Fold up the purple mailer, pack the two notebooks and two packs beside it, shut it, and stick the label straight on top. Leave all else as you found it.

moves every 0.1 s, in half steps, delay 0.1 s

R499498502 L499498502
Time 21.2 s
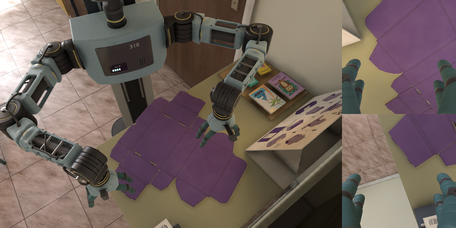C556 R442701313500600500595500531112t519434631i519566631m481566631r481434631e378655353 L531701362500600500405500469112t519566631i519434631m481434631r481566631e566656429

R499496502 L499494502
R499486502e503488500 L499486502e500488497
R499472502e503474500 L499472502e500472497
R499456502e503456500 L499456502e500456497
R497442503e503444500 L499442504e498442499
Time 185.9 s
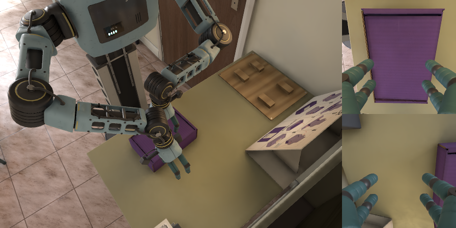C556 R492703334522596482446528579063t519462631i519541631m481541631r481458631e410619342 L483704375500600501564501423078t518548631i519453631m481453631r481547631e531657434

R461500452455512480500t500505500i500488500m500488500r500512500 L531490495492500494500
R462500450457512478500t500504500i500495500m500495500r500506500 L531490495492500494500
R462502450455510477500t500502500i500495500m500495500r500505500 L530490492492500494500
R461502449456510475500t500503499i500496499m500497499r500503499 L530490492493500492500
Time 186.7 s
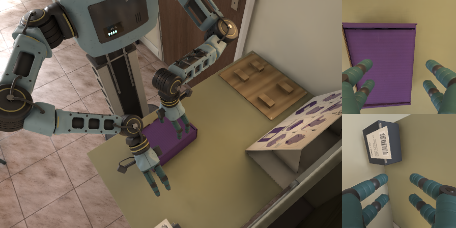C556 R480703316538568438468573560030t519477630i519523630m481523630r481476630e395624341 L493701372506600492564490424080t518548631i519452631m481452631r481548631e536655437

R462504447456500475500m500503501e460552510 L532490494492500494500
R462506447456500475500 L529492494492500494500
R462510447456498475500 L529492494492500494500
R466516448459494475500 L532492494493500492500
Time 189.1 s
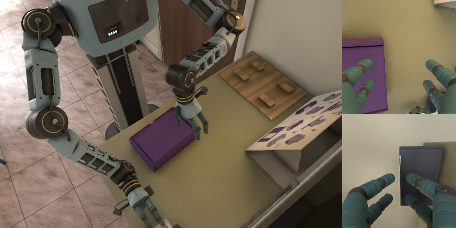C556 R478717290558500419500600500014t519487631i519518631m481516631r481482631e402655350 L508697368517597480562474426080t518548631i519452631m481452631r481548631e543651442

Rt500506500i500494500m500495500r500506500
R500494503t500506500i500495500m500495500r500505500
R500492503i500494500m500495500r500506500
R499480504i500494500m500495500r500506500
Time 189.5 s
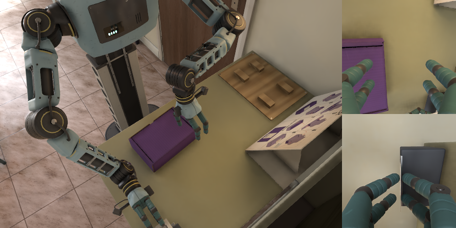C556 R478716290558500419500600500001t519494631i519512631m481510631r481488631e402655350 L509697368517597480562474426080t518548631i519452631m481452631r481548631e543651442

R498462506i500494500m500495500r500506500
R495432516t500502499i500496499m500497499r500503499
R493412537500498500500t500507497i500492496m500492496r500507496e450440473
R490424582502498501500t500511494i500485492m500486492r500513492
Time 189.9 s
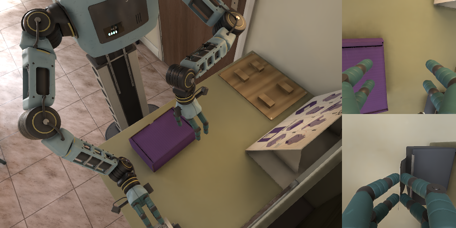C556 R477710291558500419500600500000t519495632i519509632m481507632r481493631e399652348 L509697368517597480562474426080t518548631i519452631m481452631r481548631e543651442

R489452623502496501500t500514493i500481489m500482490r500518490
R491480654503496502500r500517491
R490494669503494502500e487514508
R490500676i500481490e500524510
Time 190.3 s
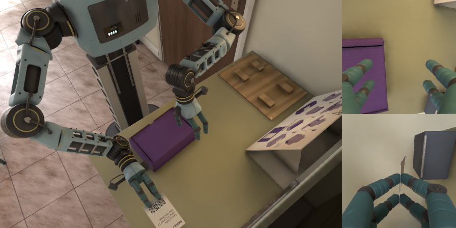C556 R476702309560503420499600502000t519497631i519508631m481506630r481494630e390646346 L508697368517597480562474426080t518548631i519452631m481452631r481548631e543651442

R489502678502494501500t500512494
R489504678503494502500
R490504679503494502500e513562529
R489504678503496502500e507578545
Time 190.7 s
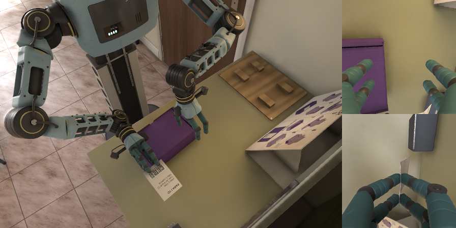C556 R474703337562505422497600504000t519497631i519508631m481506630r481494630e391650348 L508697368517597480562474426080t518548631i519452631m481452631r481548631e543651442

R490504679503496502500e499592562
R489504678503496502500e497598575
R487502669503496502500e489598586
R490500625e489572569
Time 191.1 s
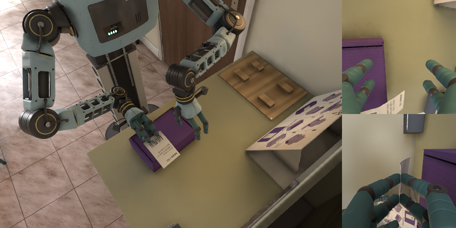C556 R472704365563508423495600506000t519497631i519508631m481506630r481495630e391663356 L508697368517597480562474426080t518548631i519452631m481452631r481548631e543651442

hold
R499500529
hold
hold
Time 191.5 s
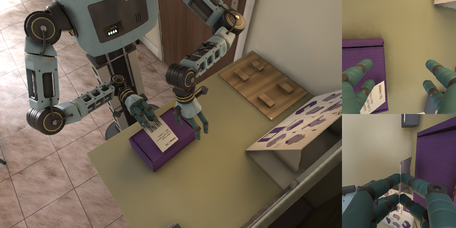C556 R472704377564509424494600507000t519497631i519508631m481506630r481495630e390672365 L509697368517597480562474426080t518548631i519452631m481452631r481548631e543651442

hold
hold
Ri500480489r500515492
R498508503499498504500 L484502495
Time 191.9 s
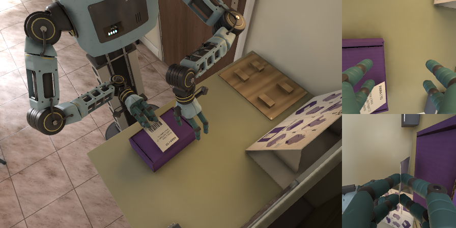C556 R472704377564509424494600507000t519497631i519508631m481506630r481494630e390672365 L509697368517597480562474426080t518548631i519452631m481452631r481548631e543651442

R494522505500498510500 L454508481
R491534508506498519500 L427512471
R490536510517498527500 L412516465
R491530508531500535500 L414524472
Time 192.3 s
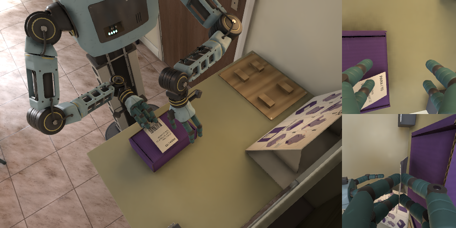C556 R471707378564514425488599508000t519497631i519508631m481506630r481494630e390673365 L502698365517597480562474426080t518548631i519452631m481452631r481548631e539652438

R492520507544500542500 L427534481
R496512505551500545500 L444544491
R502508501554498547500 L458552499
R504504501548498540500 L472552504
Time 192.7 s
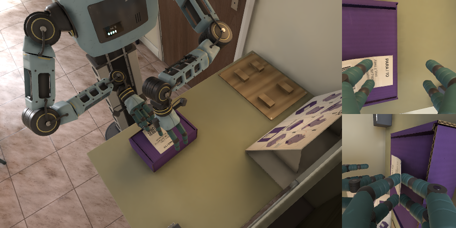C556 R470712378557545431466589530000t519497631i519508631m481506630r481494630e387671364 L490704361517597480562474426080t518548631i519452631m481452631r481548631e530654431

R503502502531498525500 L484552505
L492540504
L498524503
hold
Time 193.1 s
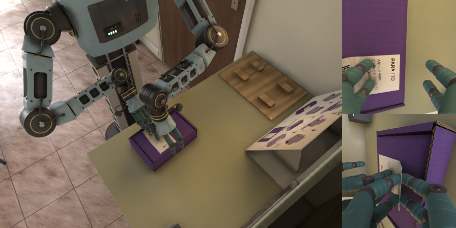C556 R470713378550563441454577544000t519497631i519508631m481506630r481494630e386668361 L487711361517597480562474426079t518548631i519453631m481452631r481548631e527657431

Lm500499500
L502510501i500498500
Lm500498500
Li500497500
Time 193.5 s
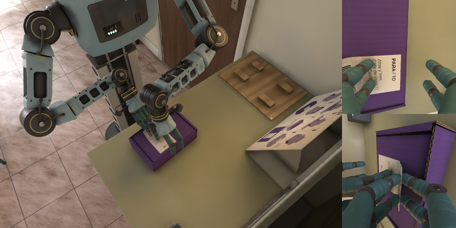C556 R470713378550564441454577544000t519497631i519508631m481506630r481494630e386668361 L487712362516597481562475426078t518548631i519454631m481453631r481548631e527657431

R500498503t500506497i500490495m500491496r500507497 L502502501
R502498501t499500500i500499500m500501500r500500501 L502488501i500496500m500497500
Rt500498500i500502500m500502500r500498500 L494482495
R503496500t500496500i500504500m500504500r500496500 L481482486
R503494500t500487500i500511500m500510500r500489500 L476496482i500501500m500501500
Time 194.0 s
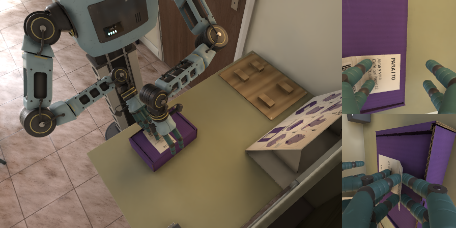C556 R470713378550564441454577545000t518496631i519510631m481508631r481493631e386668361 L487710361516597480562475426081t518548631i519451631m481451631r481548631e526656430

R504494498t500486500i500513500m500512500r500487500 L479514487m500501500
R504494498t500490500i500513499m500507500r500492500 L489522495
R504494498i500510499 L497518500
hold
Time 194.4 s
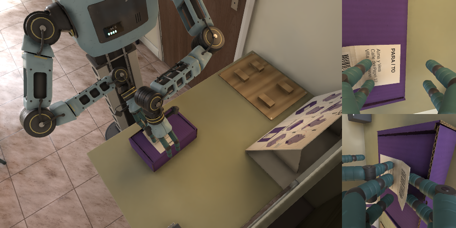C556 R471712378550564441454577544023t518482631i519521631m481518631r481482631e387667360 L484711359517597480562474426080t518548631i519452631m481452631r481548631e523656429

L502510501
Ri500503500
R499498502
Ri500502501
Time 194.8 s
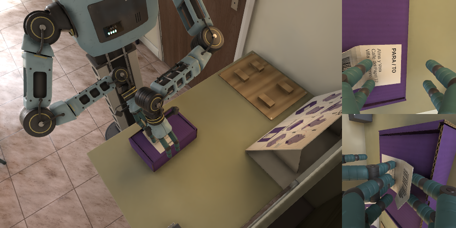C556 R471712377550564441454577544025t518482631i519524630m481518631r481482631e387667360 L484712359516597481562475426080t518548631i519452631m481452631r481548631e523656429

Ri500501501
hold
R499498502i500500501 Li500499501m500499501
R496498505i500499501
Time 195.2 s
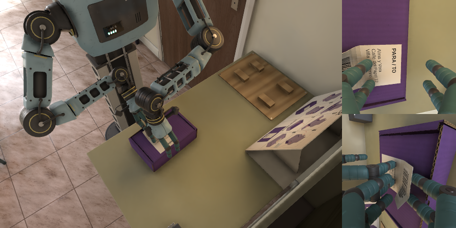C556 R471711378550564441454577544025t518482631i519524631m481518631r481482631e387667360 L484712359516597481562476426079t518548631i519452631m481452631r481548631e523657428

R494498508
R492498511i500498500
R487494518i500498500 Lm500499500
R481490523
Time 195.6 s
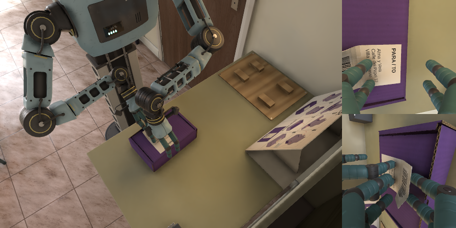C556 R471711378550564441454577544024t518482631i519523632m481518631r481482631e386667360 L484712359515597481562476426080t518548631i519452631m481452631r481548631e523656428

R482490521i500497499
R489494515i500496499
hold
Ri500498500
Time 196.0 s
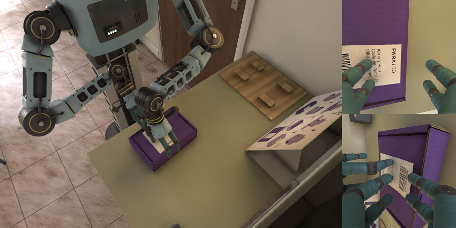C556 R468710381550564441454577544022t518482631i519520631m481518631r481482631e385668361 L484712359516597481562476426080t518548631i519452631m481452631r481548631e523656428

hold
R500500500
hold
R496490502495500496500t500488500i500512500m500512500r500488500e504496495 L502502501
R491474506488502486500t500485500i500515500m500515500r500485500 L502488501
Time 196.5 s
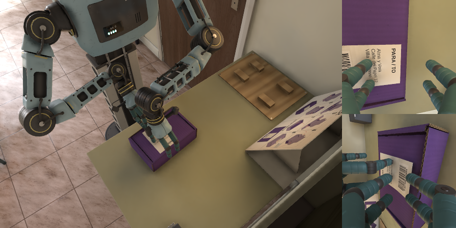C556 R468710381550564441454577544020t518482631i519518631m481518631r481482631e386668361 L484712359516597482562476426080t518548631i519452631m481452631r481548631e523656428

R476462495479502477500 L497484508500498500500
R455458474472504470500 L486488519507500508500
R432462450469502468500r500497500 L474498533513500512500
R414470432472502470500 L467506538518500516500m500501500
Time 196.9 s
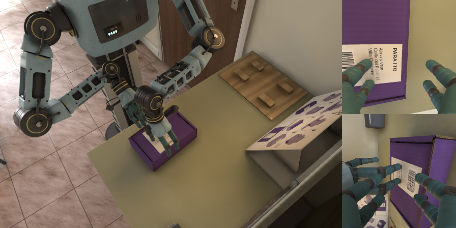C556 R464704379556551434464586536049t518467631i519532631m481532631r481468631e383667361 L483710360514598483563478425081t518548631i519451632m481451631r481548631e523656428

R405480420476502475500 L465510541520500517500
R398488413481502481500 L466512540521500518500
R396494411485502484500 L472520534517500515500i500501499
R395496410486502485500 L482530524
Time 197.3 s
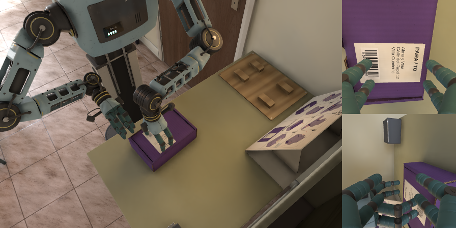C556 R449701366561534429477594525050t518467631i519533631m481533631r481467631e365654359 L477712366505600494564492424081t518548631i519451632m481452631r481548631e522658429

R413496426488502489500 L492530514506500505500
R443498453 L498522506
L501506506
R492500494498500499500 L504492505500500500500t500499500m500499500
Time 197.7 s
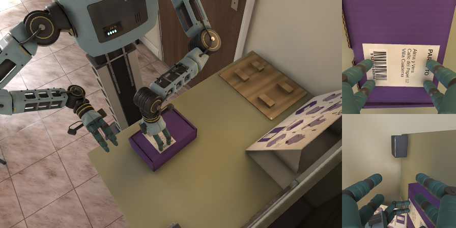C556 R436700355563526427483597520050t518467631i519533631m481533631r481467631e351639363 L475715368502600497564497424080t518549631i519453631m481453631r481549631e521660430

L512484511m500498500
L525484521
L527494525m500499500
L520516520
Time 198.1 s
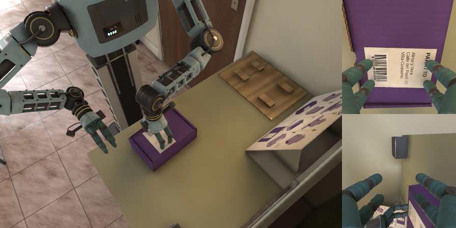C556 R435700354563526427483597519050t518467631i519533631m481533631r481467631e351638363 L477713370502600497565497424079t518548631i519453631m481452631r481548631e523660431

L511524513
L504520505
L502506501
L503490502
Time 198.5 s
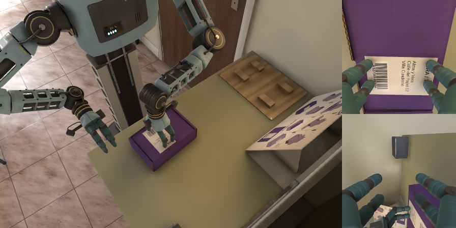C556 R435700354563525426483597519050t518467631i519533631m481533631r481467631e351638363 L479715372502600497564497424079t518548631i519453631m481452631r481549631e525661433

L508460506
L517418515
L535400533
R499498504 L559410555
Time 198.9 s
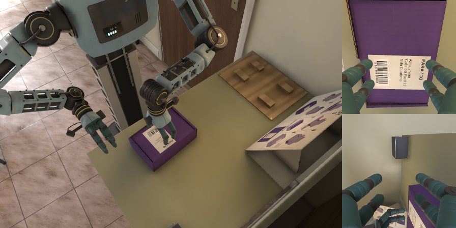C556 R435700354563526426483597519050t518467631i519533631m481533631r481467631e351638363 L480708372502600497565497424079t518548631i519452631m481451631r481548631e527659433

L583432573e587466557
L599454585e596466575
L589470575
L558484553
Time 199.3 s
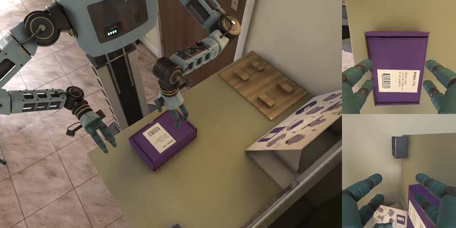C556 R435700354563526426483597519050t518467631i519533631m481533631r481467631e351638363 L493697383502600497565496424079t518548631i519452631m481451631r481548631e539655441

hold
hold
hold
hold
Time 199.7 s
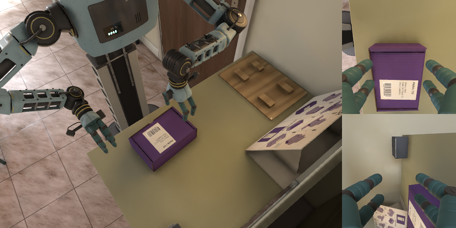C556 R435700354563526426483597519050t518467631i519533631m481533631r481467631e350638363 L498696388502600497564497424079t518548631i519452631m481451631r481548631e545653447

hold
hold
hold
R502500504 L502498504
hold
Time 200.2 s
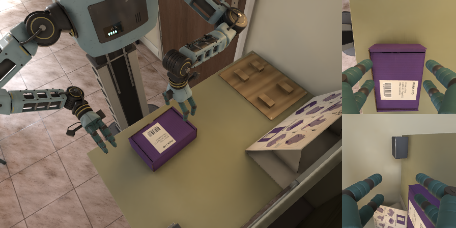C556 R435700354563526426483597519050t518467631i519533631m481533631r481467631e350638363 L498696388502600498564497424079t518548631i519452631m481451631r481548631e545653447

hold
hold
hold
hold
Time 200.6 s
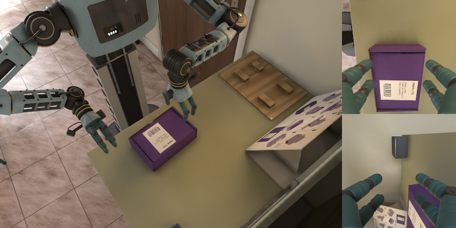C556 R435700354563526426483597519050t518467631i519533631m481533631r481467631e351638363 L498696388502600498564497424079t518548631i519452631m481451631r481548631e546653447

hold
hold
hold
hold
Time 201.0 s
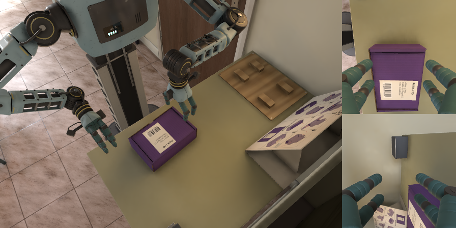C556 R435700354563526426483597519050t518467631i519533631m481533631r481467631e351638363 L498696388502600498564497424079t518548631i519452631m481451631r481548631e546653447

hold
hold
hold
hold
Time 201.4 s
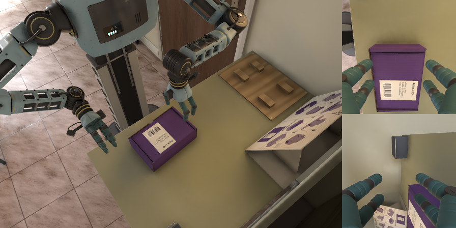C556 R435700354563526426483597519050t518467631i519533631m481533631r481467631e351638363 L498696388502600498564497424079t518548631i519452631m481451631r481548631e546653447

done
